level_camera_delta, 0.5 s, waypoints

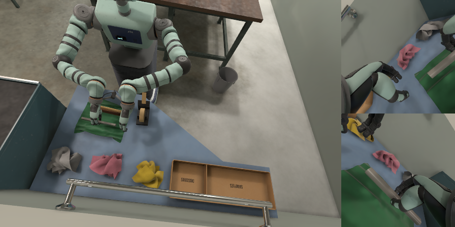R -301 818 329, -2 99 -13, -21 -14 -97, 8, tips 13 31 103, 18 52 105, 3 53 105. L -148 769 294, -1 100 -6, 12 6 99, 31, tips 12 -17 104, 18 -61 105, 3 -61 105. Base. Camera 875, 10 90 43, 99 -11 0

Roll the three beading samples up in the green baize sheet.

R511530549503501501492t502512495i499491497m500496498 L500500500500500500501t500499500i500501500m500501500 B500500500
